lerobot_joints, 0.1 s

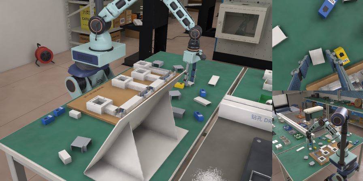R joints -15 46 1 91 -1 44 28, 555 141 25, -1 0 -100, -22 -98 0, 55. Torso joints 333. Base. Camera 976 -1149 613, -46 77 -45, 85 52 2
{"j1.pos": -14.6, "j2.pos": 45.5, "j3.pos": 0.7, "j4.pos": 91.1, "j5.pos": -0.8, "j6.pos": 43.8, "j7.pos": 28.2, "grip.pos": 40, "t1.pos": 333.1, "forward.pos": 0.0, "left.pos": 0.0, "turn_left.pos": 0.0}

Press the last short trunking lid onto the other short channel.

{"j1.pos": -14.6, "j2.pos": 45.5, "j3.pos": 0.7, "j4.pos": 91.2, "j5.pos": -0.7, "j6.pos": 43.8, "j7.pos": 28.1, "grip.pos": 20, "t1.pos": 333.1, "forward.pos": -0.1, "left.pos": -0.2, "turn_left.pos": 0.0}
